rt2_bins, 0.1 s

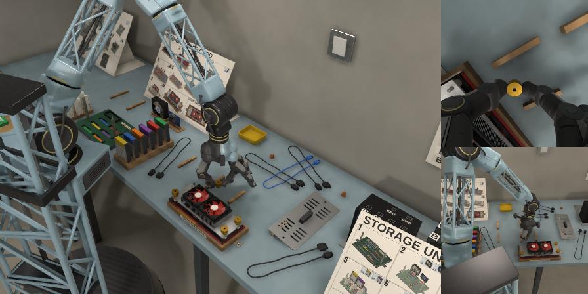R 268 -454 47, 0 1 -100, 53 -85 -1, 18, tips 0 -22 176, 30 109 168, 0 19 178, -30 109 169. Base. Camera -694 -833 983, 74 29 -61, 36 -93 0

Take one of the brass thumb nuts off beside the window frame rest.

0 128 127 124 128 129 124 250 128 128 128 128 128 128 128 128 128 128 128 128 128 128 128
